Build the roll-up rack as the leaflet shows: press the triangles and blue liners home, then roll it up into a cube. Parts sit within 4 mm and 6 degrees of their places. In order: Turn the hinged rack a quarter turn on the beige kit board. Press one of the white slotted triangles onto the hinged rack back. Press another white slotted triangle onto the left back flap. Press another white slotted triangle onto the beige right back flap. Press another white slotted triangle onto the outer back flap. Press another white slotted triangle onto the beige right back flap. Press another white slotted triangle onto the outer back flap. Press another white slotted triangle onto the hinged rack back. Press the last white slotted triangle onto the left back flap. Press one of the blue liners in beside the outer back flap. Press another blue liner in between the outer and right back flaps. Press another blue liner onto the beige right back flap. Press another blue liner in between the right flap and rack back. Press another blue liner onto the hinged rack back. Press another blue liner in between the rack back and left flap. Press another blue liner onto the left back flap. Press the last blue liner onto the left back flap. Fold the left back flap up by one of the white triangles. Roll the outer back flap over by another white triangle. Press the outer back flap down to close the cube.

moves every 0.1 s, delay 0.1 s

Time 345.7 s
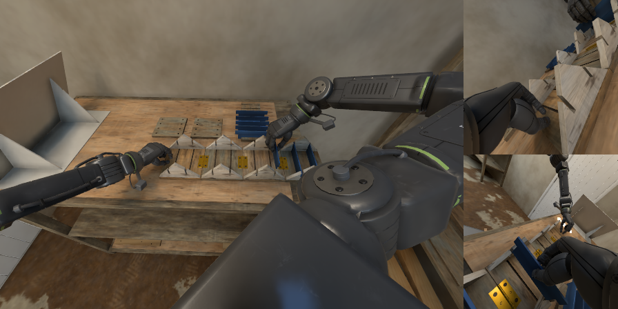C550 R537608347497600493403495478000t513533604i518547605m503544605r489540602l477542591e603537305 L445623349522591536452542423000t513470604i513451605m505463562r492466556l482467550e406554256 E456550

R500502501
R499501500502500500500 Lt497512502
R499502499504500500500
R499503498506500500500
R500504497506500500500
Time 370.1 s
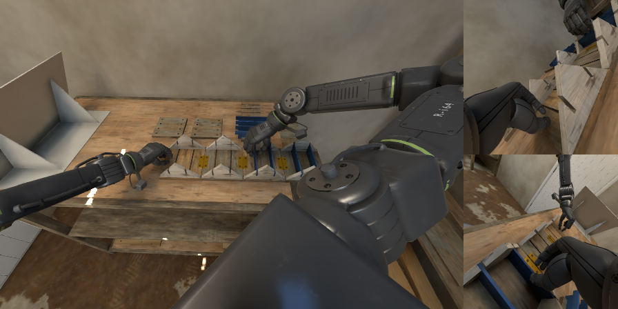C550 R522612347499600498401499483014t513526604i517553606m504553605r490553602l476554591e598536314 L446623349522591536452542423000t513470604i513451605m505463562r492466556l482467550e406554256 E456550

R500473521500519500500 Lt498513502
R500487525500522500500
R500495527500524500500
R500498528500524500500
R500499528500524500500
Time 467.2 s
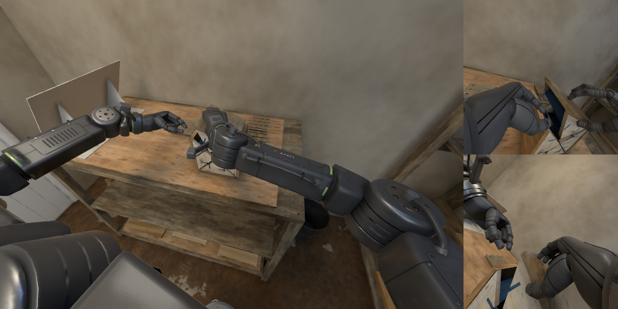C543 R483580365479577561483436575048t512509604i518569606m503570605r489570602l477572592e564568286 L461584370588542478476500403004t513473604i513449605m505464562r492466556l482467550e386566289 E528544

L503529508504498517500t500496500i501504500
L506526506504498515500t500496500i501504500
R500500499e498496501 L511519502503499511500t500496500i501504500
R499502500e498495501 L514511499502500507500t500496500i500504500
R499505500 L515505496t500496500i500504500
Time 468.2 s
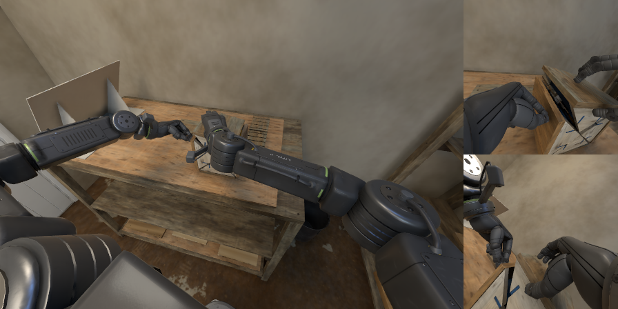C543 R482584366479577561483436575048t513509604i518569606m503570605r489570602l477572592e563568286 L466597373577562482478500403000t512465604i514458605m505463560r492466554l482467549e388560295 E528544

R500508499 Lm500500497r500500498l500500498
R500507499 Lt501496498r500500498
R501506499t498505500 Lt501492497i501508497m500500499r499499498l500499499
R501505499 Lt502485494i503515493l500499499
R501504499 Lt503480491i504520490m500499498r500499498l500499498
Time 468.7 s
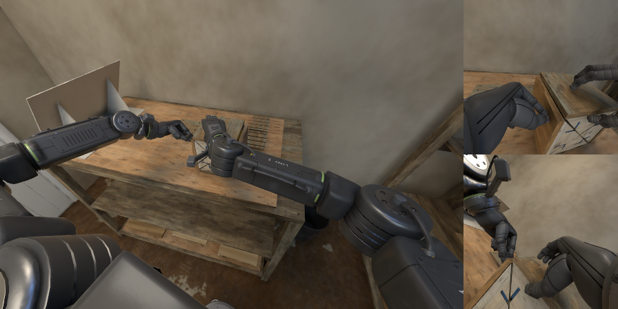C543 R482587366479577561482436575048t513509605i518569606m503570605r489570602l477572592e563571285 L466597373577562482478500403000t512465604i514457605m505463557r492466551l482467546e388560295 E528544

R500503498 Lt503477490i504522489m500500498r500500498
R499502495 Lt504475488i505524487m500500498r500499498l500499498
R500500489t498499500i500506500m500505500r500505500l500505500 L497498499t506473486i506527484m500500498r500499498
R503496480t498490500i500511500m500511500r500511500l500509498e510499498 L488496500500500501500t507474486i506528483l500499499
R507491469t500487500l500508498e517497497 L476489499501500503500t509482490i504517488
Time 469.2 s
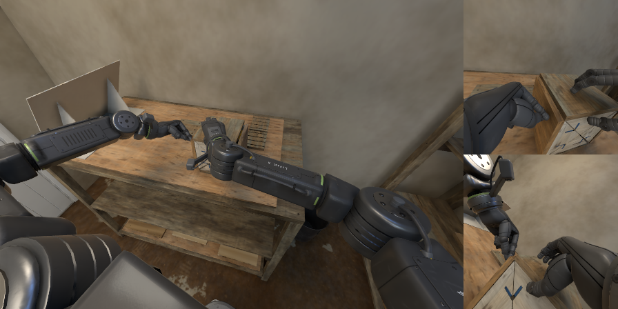C543 R481588364479577561483436575049t511511605i518572606m503572605r489573602l477575592e563572285 L466597373577562482478500403000t508455600i516470600m505463554r492465548l482465544e388560295 E528544

R512485456e526495495 L462476495502500507500t505506501i499491503m500501503r500500501l501501502
R515481447t502495500e531495493 L453465491503500511500t503534506i496462509r500501503l500501503
R518478444e529494493 L449459489503499513500t502544505i496453507m500501505r500501507l500501503
R517480448t501499500l500501500e526494493 L452461489503499513500i498457505m500500505r500501506
R514484459 L462469491503500511500t503521500m500500503l500500502
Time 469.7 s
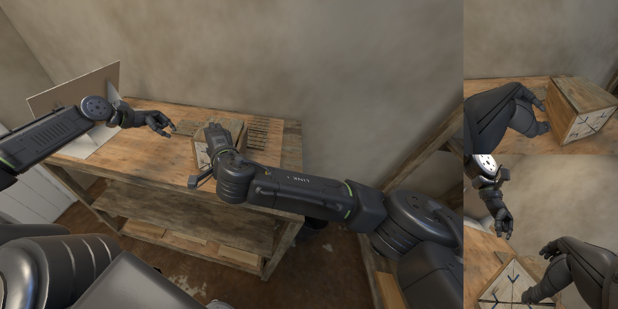C543 R487582345479576561483435574069t512498605i518580606m503581605r489581602l477581589e573571283 L449586371569571485478500402023t510485605i513436607m505463558r492466553l482466547e385563287 E528544

R509490473 L474478494i500493499m500500504
R505494485i500501500 L487488496501500504500
Li499500500m500500502l501501502
Lt500499500i499501500
hold
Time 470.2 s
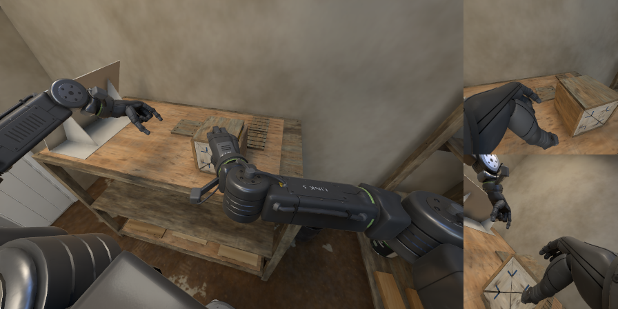C543 R490579337479577561483436575070t513498605i518581606m503581605r489581602l477580590e578570281 L440579369563577487478501402042t512498604i513424606m505464562r492466555l482467549e384564283 E528544

hold
Lt501500500
hold
L502499498
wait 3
L501499498
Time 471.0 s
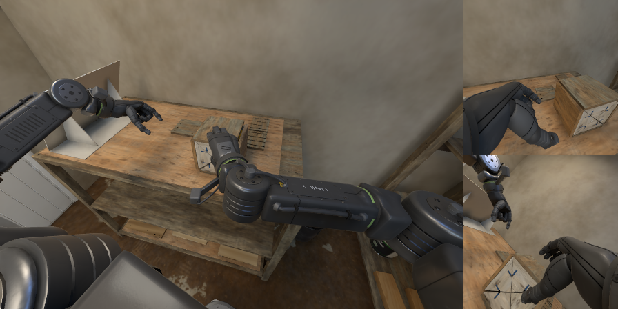C543 R490579337479577561482436575070t513498605i518581606m503581605r489581602l477580590e578569281 L440579369563577486478500402040t513497604i512424606m505464562r492466555l482467550e384564283 E528544

hold
hold
hold
hold
hold
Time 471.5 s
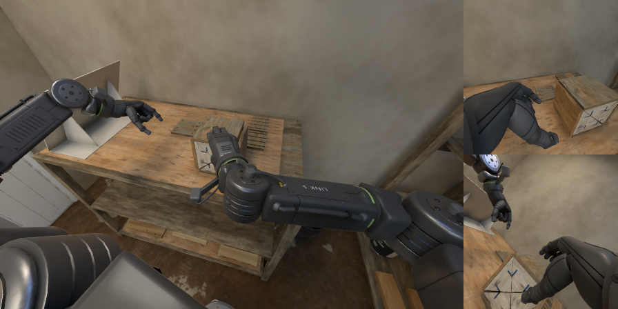C543 R490579337479577561482436575070t513498605i518581606m503581605r489581602l477580590e578569281 L440579369563577486478500402040t513497604i512424606m505464562r492466555l482467550e384564283 E528544

done
